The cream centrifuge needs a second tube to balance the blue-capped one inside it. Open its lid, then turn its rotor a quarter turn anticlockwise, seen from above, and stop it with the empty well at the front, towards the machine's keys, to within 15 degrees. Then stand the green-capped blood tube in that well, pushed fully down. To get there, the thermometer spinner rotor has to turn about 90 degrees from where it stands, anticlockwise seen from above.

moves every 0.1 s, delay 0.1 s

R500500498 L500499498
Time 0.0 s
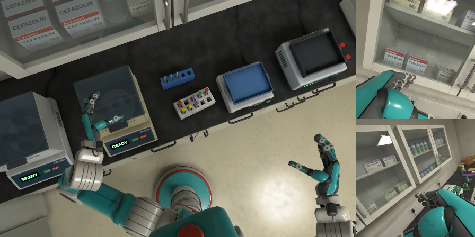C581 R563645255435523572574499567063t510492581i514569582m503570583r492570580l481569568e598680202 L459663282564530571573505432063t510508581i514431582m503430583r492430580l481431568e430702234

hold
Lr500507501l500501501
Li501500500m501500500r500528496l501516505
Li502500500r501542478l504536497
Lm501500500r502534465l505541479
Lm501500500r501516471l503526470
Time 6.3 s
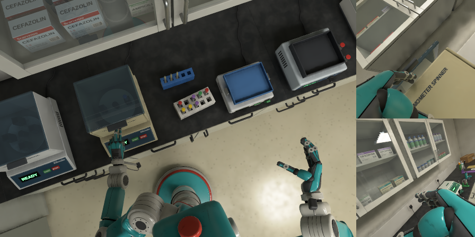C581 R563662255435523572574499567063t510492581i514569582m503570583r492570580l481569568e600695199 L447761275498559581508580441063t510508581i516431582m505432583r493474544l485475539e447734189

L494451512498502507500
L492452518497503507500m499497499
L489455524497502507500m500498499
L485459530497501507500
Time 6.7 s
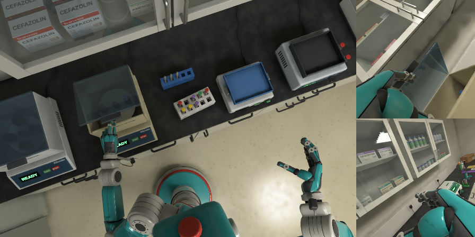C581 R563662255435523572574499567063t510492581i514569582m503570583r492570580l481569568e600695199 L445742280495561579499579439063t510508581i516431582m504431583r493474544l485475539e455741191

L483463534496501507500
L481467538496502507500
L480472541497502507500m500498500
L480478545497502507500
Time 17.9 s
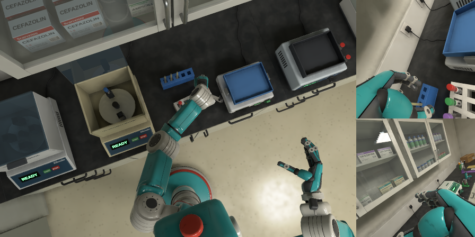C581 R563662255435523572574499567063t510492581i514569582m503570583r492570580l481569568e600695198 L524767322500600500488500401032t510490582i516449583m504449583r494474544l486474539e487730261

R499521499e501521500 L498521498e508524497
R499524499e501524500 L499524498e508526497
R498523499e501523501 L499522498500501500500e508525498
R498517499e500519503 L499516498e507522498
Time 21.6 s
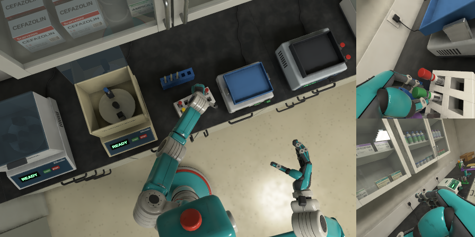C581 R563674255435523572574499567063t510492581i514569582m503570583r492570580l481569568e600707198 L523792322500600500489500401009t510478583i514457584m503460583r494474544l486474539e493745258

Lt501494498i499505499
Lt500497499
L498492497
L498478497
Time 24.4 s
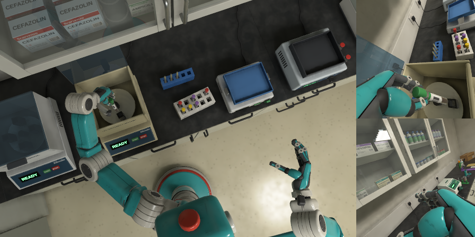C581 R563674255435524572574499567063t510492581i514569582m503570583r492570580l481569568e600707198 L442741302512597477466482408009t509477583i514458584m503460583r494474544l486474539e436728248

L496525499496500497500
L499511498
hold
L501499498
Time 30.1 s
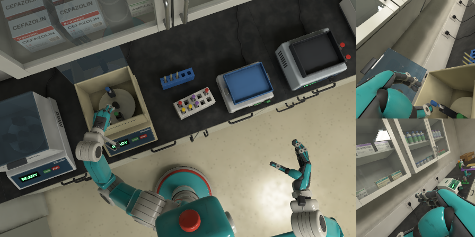C581 R563674255435524572574499567063t510492581i514569582m503570583r492570580l481569568e600707198 L444738290509590542481543412027t510487582i515451583m505451583r494474544l486474539e444753226

hold
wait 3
L501500499
L502500499
hold
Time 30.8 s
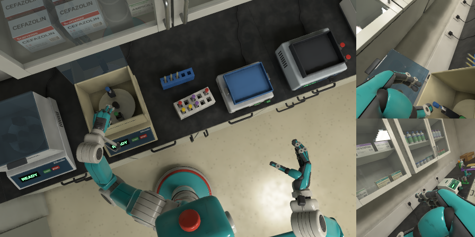C581 R563674255435524572574499567063t510492581i514569582m503570583r492570580l481569568e600707198 L444737290509589545483546413027t510487582i515451583m505451583r494474544l486474539e445754226

hold
L500500499
hold
hold
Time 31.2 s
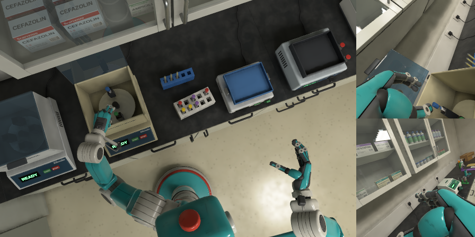C581 R563674255435524572574499567063t510492581i514569582m503570583r492570580l481569568e600707198 L444737290509589545483546413027t510487582i515451583m505451583r494474544l486474539e445754226

hold
hold
hold
hold
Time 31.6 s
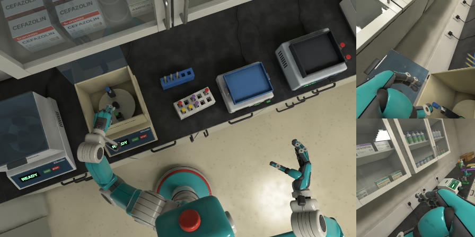C581 R563674255435524572574499567063t510492581i514569582m503570583r492570580l481569568e600707198 L444737290509589545483546413027t510487582i515451583m505451583r494474544l486474539e445754226

done
